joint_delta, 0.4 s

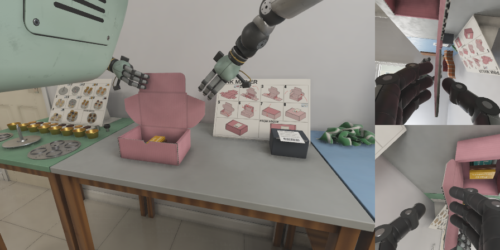R joints 103 64 -115 110 -31 8 -26, 598 -196 1029, 40 58 -71, -91 34 -23, 33, tips 0 -26 145, 23 25 147, 0 25 146, -23 25 147. L joints 85 41 -97 74 -32 54 -37, 632 69 1059, -8 -91 -40, 100 -8 -2, 13, tips 0 16 145, 23 -15 147, 0 -15 147, -23 -15 147. Torso joints 776. Base. Camera -110 -255 1121, 93 19 -31, 20 -98 -2

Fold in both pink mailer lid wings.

R500500500500500500500501t500500500i500500500m500500500r500500500 L501504501505499499501501t500501500i500500500m500500500r500500500
